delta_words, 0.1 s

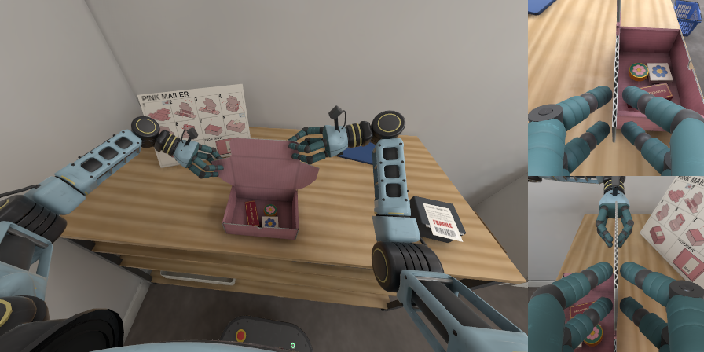R 87 333 403, -94 34 9, 9 -1 100, 6, tips 19 -10 131, 19 11 131, -19 11 131, -19 -11 131. L -150 430 422, 82 58 -5, -5 -2 -100, 8, tips 19 13 131, 19 -11 131, -19 -13 131, -19 13 131. Base. Head 8 48. Camera 1395, 0 75 67, 100 0 0

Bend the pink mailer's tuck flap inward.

R left 1 near 1 tipaway 2 close 6t500505500i500495500m500495500r500505500 L right 1 near 1 close 8t500496500i500505500m500504500r500496500 B500500500
